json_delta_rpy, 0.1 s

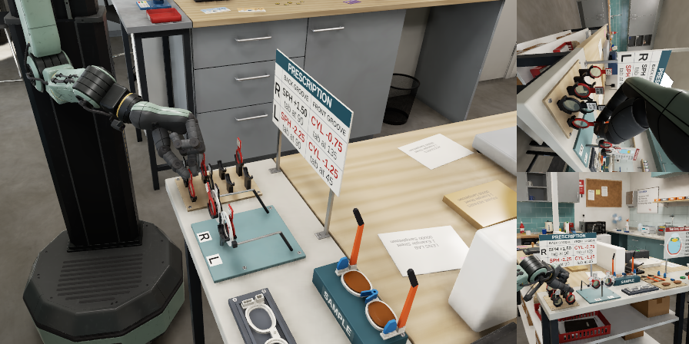R 501 343 981, 73 28 -63, -20 96 20, 0, tips 20 43 149, 23 61 150, 8 53 82, -13 48 74. Base. Camera 1283 338 1518, -81 15 -57, 17 99 3

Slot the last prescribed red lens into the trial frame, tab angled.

{"arm": {"position": {"x": 1.0, "y": 0.5, "z": 10.5}}}
